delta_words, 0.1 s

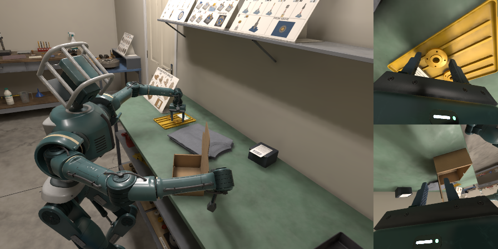R 118 622 720, -6 71 71, -100 -6 -3, 40. L -35 753 1559, 2 100 8, -99 0 17, 69. Base. Camera 781, 2 45 89, 100 -4 0

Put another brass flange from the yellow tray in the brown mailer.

R right 0 L down 3 tipright 1 close 40 B500500500
